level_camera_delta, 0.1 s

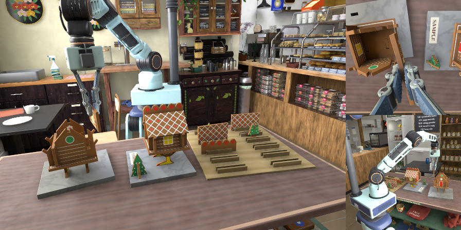R -253 188 663, 0 100 -1, 87 0 49, 7. Base. Camera 427, -1 31 95, 100 4 0

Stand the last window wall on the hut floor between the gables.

R467502513500510500498
